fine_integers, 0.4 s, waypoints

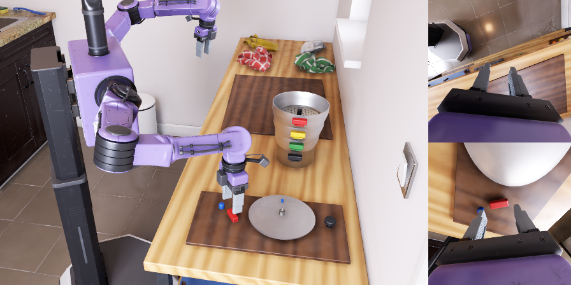R 334 -458 73, -1 0 -100, 5 -100 0, 60. L 520 362 233, -8 15 -98, 87 50 1, 40. Base. Camera -48 -1360 871, 29 80 -52, 94 -34 0
33431,-45830,7258,-31392,-811,171,6036,51975,36228,23290,-14982,-25889,-1394,4034,0,0,0

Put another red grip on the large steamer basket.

33759,-45715,2591,-31399,-806,-298,6036,51937,36254,23296,-14980,-25889,-1389,4034,0,0,-1
